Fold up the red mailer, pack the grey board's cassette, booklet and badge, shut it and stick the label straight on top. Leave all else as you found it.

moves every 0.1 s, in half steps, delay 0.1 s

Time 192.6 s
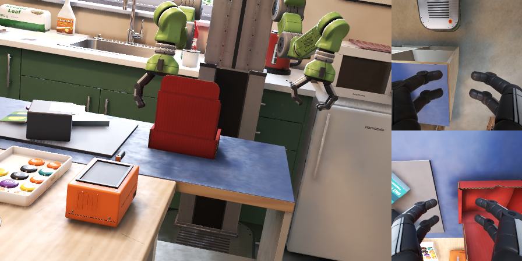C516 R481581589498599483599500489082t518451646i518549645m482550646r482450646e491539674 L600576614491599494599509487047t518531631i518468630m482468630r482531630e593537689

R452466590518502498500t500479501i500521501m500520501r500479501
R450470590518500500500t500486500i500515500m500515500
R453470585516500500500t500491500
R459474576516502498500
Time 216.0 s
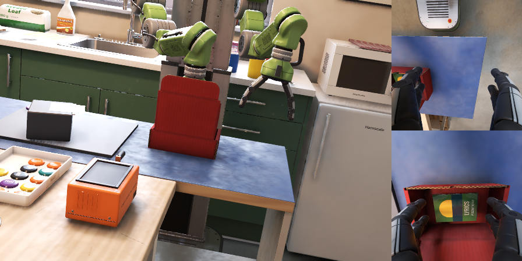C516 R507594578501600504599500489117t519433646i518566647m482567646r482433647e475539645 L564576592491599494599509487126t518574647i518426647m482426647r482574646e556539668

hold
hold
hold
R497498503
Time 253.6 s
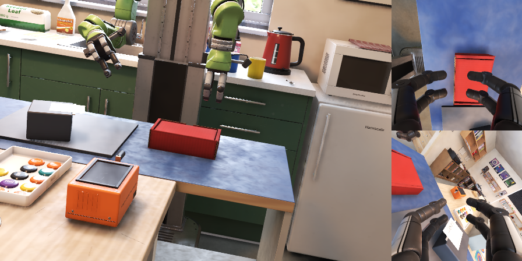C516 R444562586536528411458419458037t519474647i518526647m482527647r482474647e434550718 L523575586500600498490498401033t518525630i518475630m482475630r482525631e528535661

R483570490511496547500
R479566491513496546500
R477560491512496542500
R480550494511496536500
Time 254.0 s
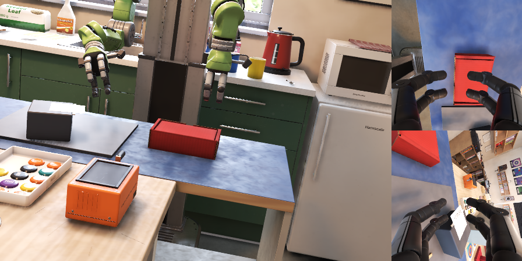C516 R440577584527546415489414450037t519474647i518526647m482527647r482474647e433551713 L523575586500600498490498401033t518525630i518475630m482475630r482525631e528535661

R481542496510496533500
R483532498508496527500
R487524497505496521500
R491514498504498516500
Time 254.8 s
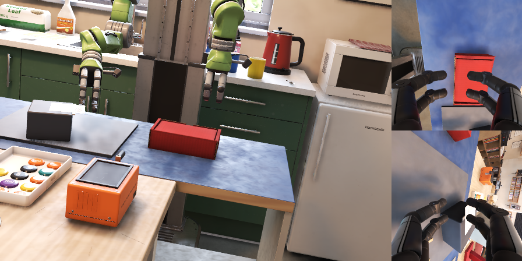C516 R435587582516557420512418444037t519474647i518526647m482527647r482474647e433552710 L523575586500600498490498401033t518525630i518475630m482475630r482525631e528535661

hold
R505498476500498500500t500506500i500495500m500495500r500506500
R509498451500496500500
R512498439t500506500i500495500m500495500r500506500
R514500445t500506500i500495500m500495500r500506500
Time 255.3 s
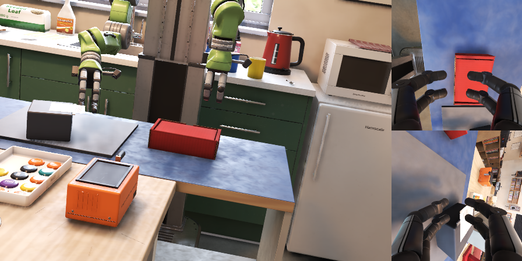C516 R437587573518557420513418444027t519479647i518522647m482522647r482479647e432553701 L523575586500600498490498401033t518525630i518475630m482475630r482525631e528535661

R509498467t500506500i500495500m500495500r500506500
Rt500506500i500495500m500495500r500506500
Rt500506500i500495500m500495500r500506500
Rt500506500i500495500m500495500r500506500
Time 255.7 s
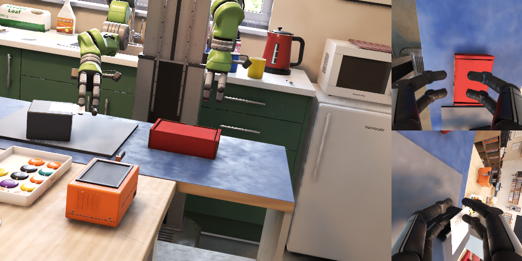C516 R438587569518557420513418444014t519486647i518517647m482517647r482485647e431553696 L523575586500600498490498401033t518525630i518475630m482475630r482525631e528535661

Rt500506500i500495500m500495500r500506500
Rt500506500i500495500m500495500r500506500
Rt500506500i500495500m500495500r500506500
Ri500495500m500495500r500506500
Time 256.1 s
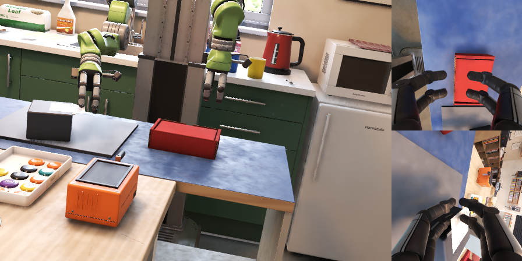C516 R438587569518557420513418444001t519494647i518511647m482511647r482492647e431553696 L523575586500600498490498401033t518525630i518475630m482475630r482525631e528535661

Ri500495500m500494500
Ri500494500m500497500
Rt500504498i500496498m500495498r500505497
R500498502t500505498i500495497m500494497r500507497
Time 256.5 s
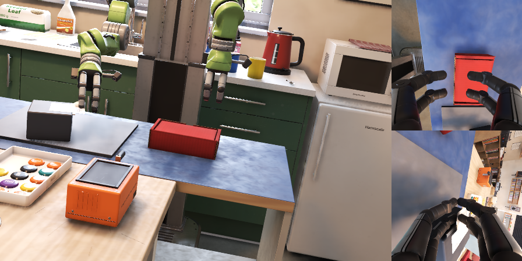C516 R438587569518557420513418444000t519495647i518508648m482509648r482495648e431553696 L523575586500600498490498401033t518525630i518475630m482475630r482525631e528535661

R500490502r500506497
R499478502
R497468503
R496460501
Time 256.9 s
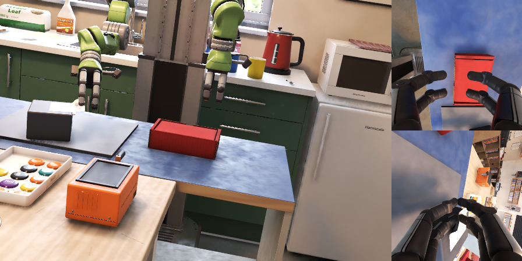C516 R437583569518557420513418444000t519496647i518509647m482509647r482496647e431552696 L523575586500600498490498401033t518525630i518475630m482475630r482525631e528535661

R492456500
R487452499t500503498i500495498
R485452497
R481454496i500496498
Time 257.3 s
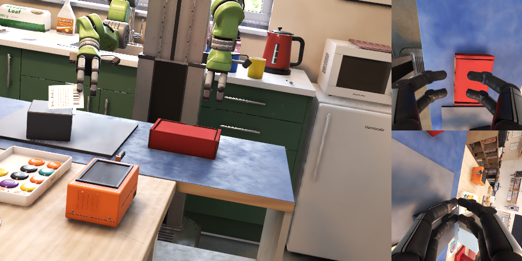C516 R435573569518557420513418444000t519496647i518509647m482509647r482496647e431550694 L523575586500600498490498401033t518525630i518475630m482475630r482525631e528535661

R478460495
R481466496
R487478499
hold
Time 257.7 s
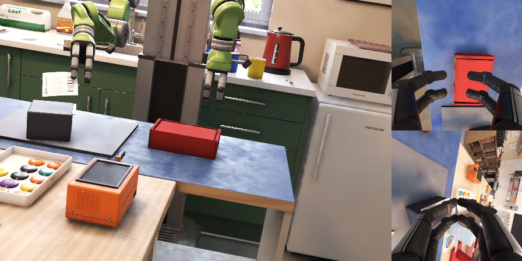C516 R431567568518557420513418444000t519496646i518509646m482509647r482496647e430549692 L523575586500600498490498401033t518525630i518475630m482475630r482525631e528535661

hold
hold
Rt500502498
hold
R518500508500492500500m500495497 L500500500
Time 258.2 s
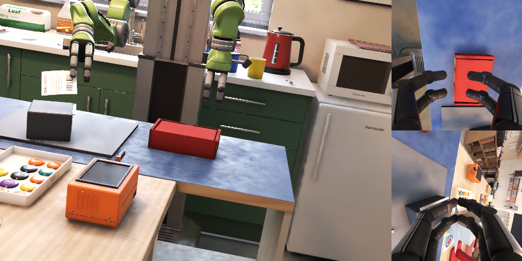C516 R431566567518557420513418444000t519496646i518509646m482509647r482496647e430549692 L523575586500600498490498401033t518525630i518475630m482475630r482525631e528535661

R551502515500478500500t500503499 L501504496
R579504522500464500500 L502508491
R595504527500458500500t500503499m500495498 L503510489
R602506529500454500500 L505512488
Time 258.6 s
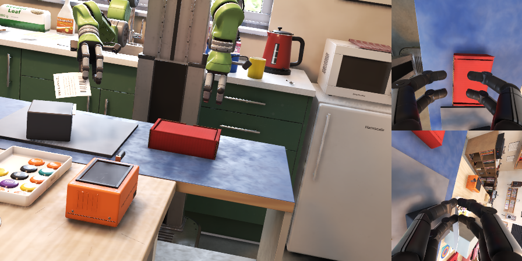C516 R444567571532557425523418447000t519496646i518508646m482509646r482496647e431549693 L523576584500600498490498401033t518525630i518475630m482475630r482525631e528536659

R602506529500452500500 L505514486
R603508527501452498500 L505516485
R603512527501452498500 L504514483
R601518527500454500500 L504516481498502500500
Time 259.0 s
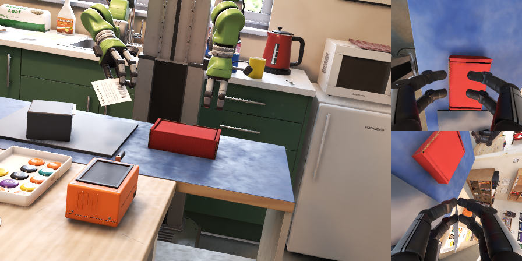C516 R467569577556558440540418458000t519496646i518508646m482509647r482496647e432549689 L524580581500600499490499401033t518525630i518475630m482475630r482525631e528536656

R601524527500454500500t500502499i500497499 L504518481
R601528527501454498500r500504498 L504518483
R599530526501454498500 L504514483
R592536523500458500500 L505514485
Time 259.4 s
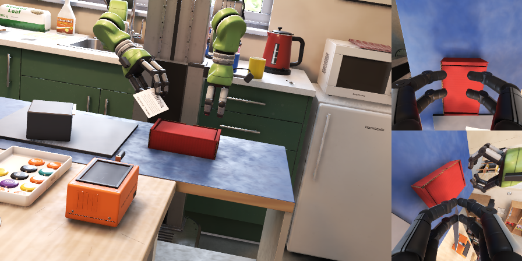C516 R489575582572558462551418473000t519495646i518509646m482509647r482496646e435549681 L525584576500600498489498401033t518525630i518475630m482475630r482525631e528537652

R579542520500464500500 L503514487
R555544516500474500500 L501512487
R525546510 L502508489
R506538507 L500508492
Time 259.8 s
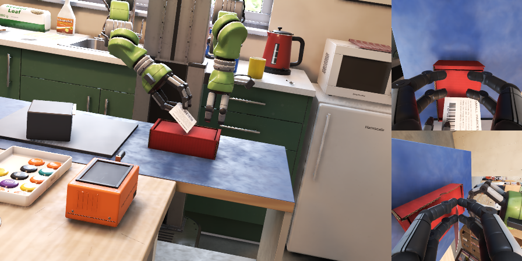C516 R504584586579558480556418486000t519495646i518509646m482509647r482496646e438548675 L526587572499600498489498401033t518525630i518475630m482475630r482525631e529537650

R499518504 L501506494
L501504496
hold
hold
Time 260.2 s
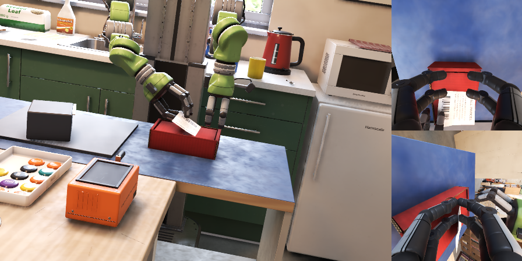C516 R505588586579558480556418486000t519495646i518509646m482509647r482496646e438549675 L527589571500600498489498401033t518525630i518475630m482475630r482525631e529537648

hold
R499494506500502500500
R498488511500506500500
R498496511500506500500
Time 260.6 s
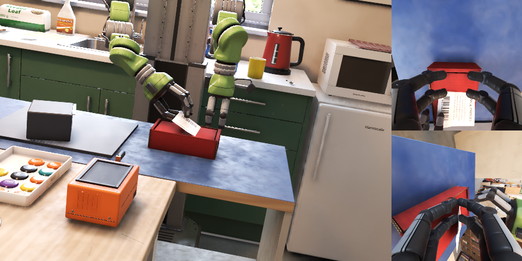C516 R505587587579558479556418485000t519495646i518509646m482509647r482496646e437549676 L527589571500600498489498401033t518525630i518475630m482475630r482525631e529537649

R498506511500506498500
Rt500503499
R499502504500502500500
L499498502500502500500
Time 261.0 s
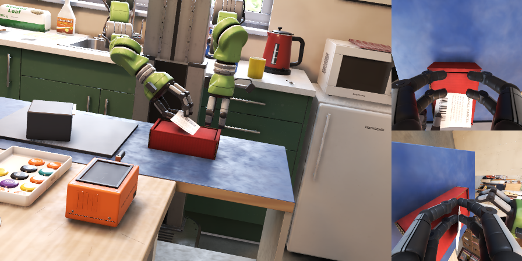C516 R504588588578557476555418483000t519496646i518509646m482509647r482496646e437550679 L527588571500600498489498401033t518525630i518475630m482475630r482525631e529537649

hold
hold
R499496502500498500500 L474506504499500494500
R499494502 L450514508497500488500
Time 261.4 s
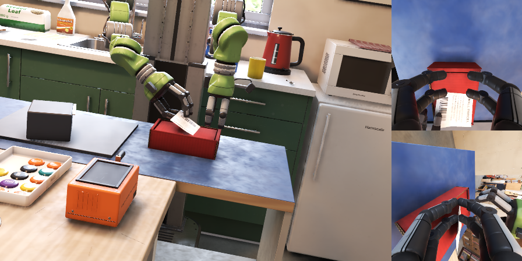C516 R504588588578558476555418483000t519496646i518509646m482509647r482496646e437550679 L526589571500600498488498401033t518525630i518475630m482475630r482525631e528538649

R498498500500498500500 L449518508499500488500
L459522508500498490500
R499502502500498500500 L476524504
L492526502
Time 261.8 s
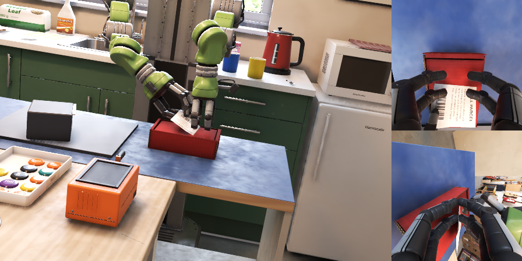C516 R504588588578558477555418483000t519496646i518509646m482509647r482496646e437549678 L516593572508600497488498401033t518525630i518475630m482475630r482525631e523539650

Rt500502499 L500524502
Rr500506497 L501524504
L501522506m500500502
Lm500500503r500502503
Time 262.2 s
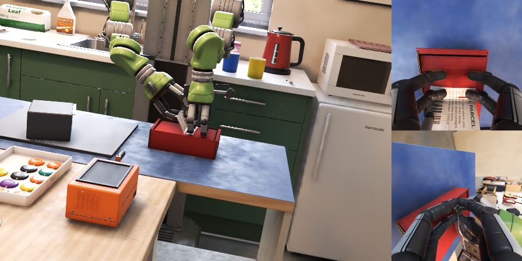C516 R504588589578558477555418484000t519496646i518509646m482508646r482494647e437549678 L516596571507600496488497401033t518525630i518475630m482475628r482524628e523540650

L501520506r500502504
Lm500500504
Lm500500505r500503505
R500494498t500498499i500500499m500499499r500502498 L501522506501500496500
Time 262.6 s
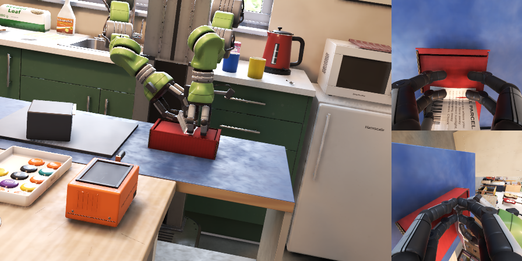C516 R504588589578558477555418484000t519496646i518509646m482508646r482495647e437549677 L516596571507600496488497401033t518525631i518475630m482475628r482524628e523540649

R500492500t500490500i500507500m500506500r500493499 L501526506m500500505r500504505
R498494500t500485500i500511500m500510500r500488499 Lm500500505r500504505
R497496503m500510501r500489499 Lr500504506
R495496505r500492499 Lm500500505r500505506
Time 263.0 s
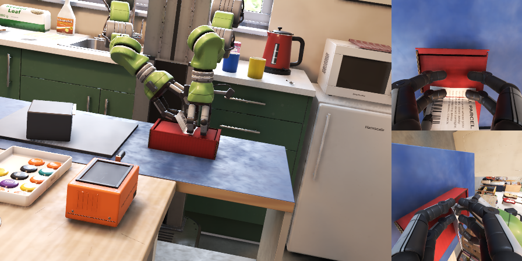C516 R504587589579558477555418484015t519485646i518515646m482514646r482485647e437549677 L516596571507600496488497401033t518525631i518475630m482474629r482524629e523540649

R494498508r500495499 Lm500500506r500505506
R492500510 Lr500506506
R493502512t500501500r500501498
R493502512i500499501 Lm500501506r500507507
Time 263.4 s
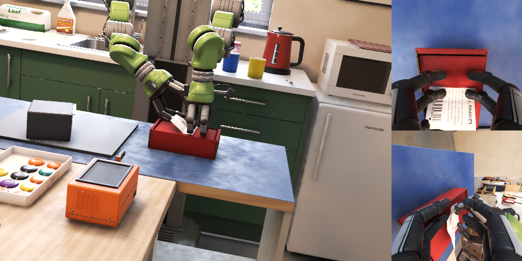C516 R504586589579557477555418484023t519480646i518520646m482518647r482477648e437550679 L516596571507600496488497401033t518525631i518475630m482474630r482523629e523539649

R493500512i500499500r500503497 Lr500508507
R493500512r500504497
R491500513r500505497 Lr500509506
R491502513r500505497 Lr500510506
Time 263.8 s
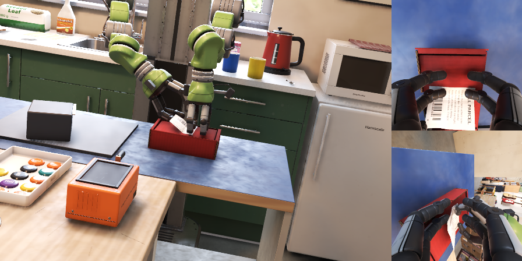C516 R503586590579557477555418485021t519481646i518519646m482518647r482478647e436550680 L516595571507600496487497401033t518525631i518475630m482474630r482523630e523539649

R491502513r500506497 Lm500502505
R489500513r500506497 Lr500511506
R489500515
R486502518r500506497 Lr500512506
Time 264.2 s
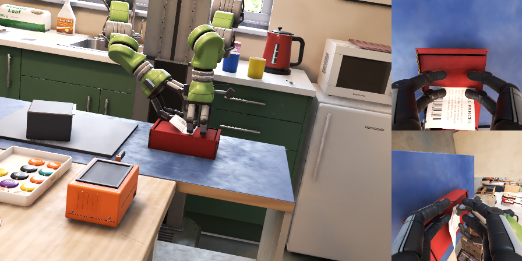C516 R502586592579557477555418485021t519481646i518518646m482518647r482480647e436550681 L515595571506600496487497401033t518525631i518475630m482474630r482523630e523539649

R483500523r500506497
R478498530 Lm500502505r500513506
R478496528r500501500 L504530509501498496500
R489500513r500497502
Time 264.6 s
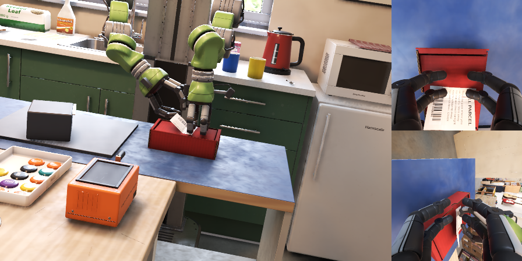C516 R499586597579557477555418484021t519481646i518518646m482518647r482485644e434551687 L516595572507600496487497401033t518525631i518475630m482477631r482526630e523540649

L503530503r500509506
Lm500497505
Lm500496504
Lr500508506
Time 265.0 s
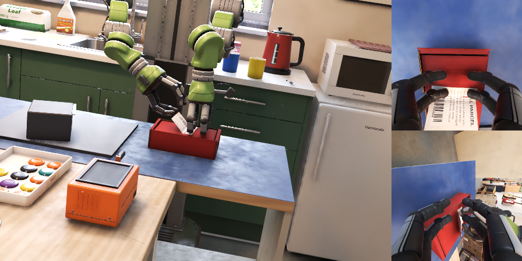C516 R498586598578558477555418484021t519481646i518518646m482518647r482482646e434551687 L516595572506600495487496401033t518525631i518475630m482477631r482527630e523540650

Lm500495504
R501502496 Lr500508507
R502504491 Lm500495505
Lm500495505
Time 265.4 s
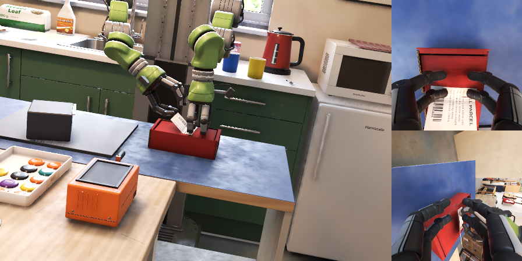C516 R498586598578558477555418484021t519481646i518518646m482518647r482482646e434551687 L516595571506600495488496401033t518525631i518475630m482476630r482526630e523540650

hold
Lm500495505
hold
R499500496
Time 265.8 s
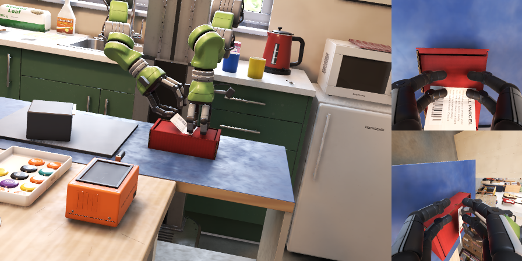C516 R498586597579558477555418484021t519481646i518518646m482518647r482482646e434551686 L516595571506600495488496401033t518525631i518475630m482476631r482525630e523540650

R484490483504504509500 L504530507503496495500m500494504
R466478469511506520500
R458472463514508525500 L504530507503494495500
R458472463515508527500 L504530507505492495500
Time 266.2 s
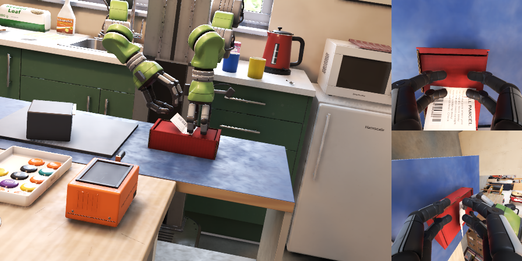C516 R491582592570568478564426476021t519481646i518518646m482518647r482482646e435548681 L516595571506600495489495401033t518525631i518475630m482475630r482525630e524540650

R458470463515508527500
R456470463515508527500 L502530510503494495500r500511506
R456470463515508527500 L502530510503492495500
R458472463514508525500 Lm500494505r500511507
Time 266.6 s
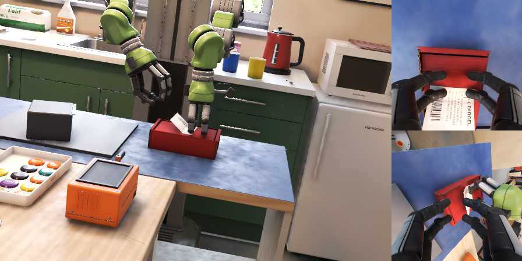C516 R481576585554582483575443465021t519481646i518518646m482518647r482482646e436541670 L516595571507600495493495400033t518525631i518475630m482475630r482525630e523540650

R461474464514506525500 L502530508505494495500r500511507
R466476469511506522500 L502530508505492495500
R479486480508504515500
R492496492 Lr500512507
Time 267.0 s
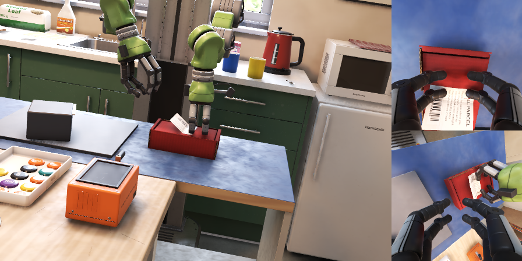C516 R474571579541590488580458458021t519481646i518518646m482518647r482482646e438534660 L516595571507600496496496400033t518525631i518475630m482474630r482525630e523539649

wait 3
Lr500513507
hold
R500502500
hold
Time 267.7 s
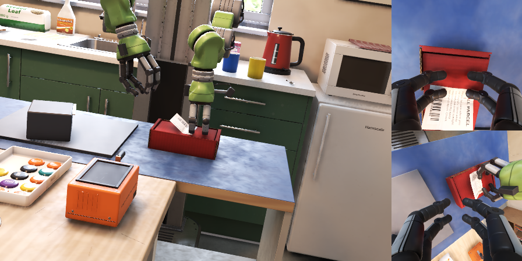C516 R474571579540591488581459458021t519481646i518518646m482518647r482482646e438534660 L516595571507600496496496400033t518525631i518475630m482475630r482525630e523539649

hold
hold
L502504508r500514507
L496484507503498497500
